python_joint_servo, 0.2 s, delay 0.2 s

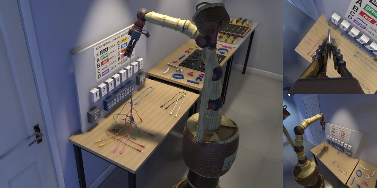R joints -25 6 6 70 11 79 -31, 558 309 638, 21 31 -93, 83 -56 0, 12. Torso joints 236. Base. Camera -832 1452 1453, 62 -57 -54, -67 -74 1
arm.servo_j([-0.439, 0.104, 0.103, 1.225, 0.200, 1.376, -0.540])
arm.gripper.move(0.012)
torso.move(0.236)
base.move(0.000, 0.000, 0.000)

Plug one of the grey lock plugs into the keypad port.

arm.servo_j([-0.418, 0.237, -0.033, 0.926, 0.252, 1.590, -0.496])
arm.gripper.move(0.000)
